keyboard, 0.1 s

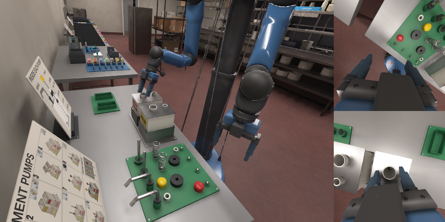R -93 411 856, -26 92 -29, -75 0 66, 54. L 245 368 403, 0 100 0, -81 0 59, 94. Base. Camera 589, 5 52 85, 100 -9 0

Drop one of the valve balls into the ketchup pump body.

R> a2 r10 w5 i1 e1
